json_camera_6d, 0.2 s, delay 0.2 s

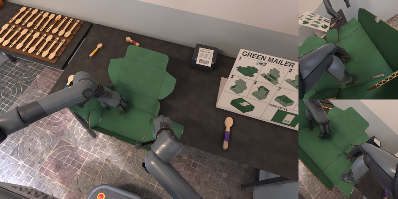R 33 135 806, -7 47 88, 8 -88 47, 50, tips 16 13 123, 27 80 125, 6 80 124, -16 80 121. L -168 47 949, 0 45 89, -99 -14 7, 50, tips 16 -14 124, 27 -80 124, 6 -80 124, -16 -80 121. Base. Camera 1659, 0 -47 -88
{"right": {"position": [0.033, 0.135, 0.806], "rotation": [-0.994, -0.105, -0.028, 0.079, -0.877, 0.474], "gripper": 0.050, "thumb": [0.016, 0.013, 0.123], "index": [0.027, 0.080, 0.125], "middle": [0.006, 0.080, 0.124], "ring": [-0.016, 0.080, 0.121]}, "left": {"position": [-0.168, 0.047, 0.949], "rotation": [-0.159, 0.881, -0.447, -0.987, -0.143, 0.069], "gripper": 0.050, "thumb": [0.016, -0.014, 0.124], "index": [0.027, -0.080, 0.124], "middle": [0.006, -0.080, 0.124], "ring": [-0.016, -0.080, 0.121]}, "base": [0.000, 0.000, 0.000]}

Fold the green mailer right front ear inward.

{"right": {"position": [0.002, 0.206, 0.818], "rotation": [-0.997, 0.067, -0.047, -0.080, -0.917, 0.390], "gripper": 0.050, "thumb": [0.017, 0.014, 0.123], "index": [0.027, 0.080, 0.125], "middle": [0.006, 0.080, 0.124], "ring": [-0.016, 0.080, 0.121]}, "left": {"position": [-0.171, 0.052, 0.958], "rotation": [-0.162, 0.877, -0.452, -0.987, -0.141, 0.079], "gripper": 0.047, "thumb": [0.015, -0.017, 0.123], "index": [0.026, -0.080, 0.125], "middle": [0.006, -0.081, 0.125], "ring": [-0.016, -0.080, 0.121]}, "base": [0.000, 0.000, 0.001]}
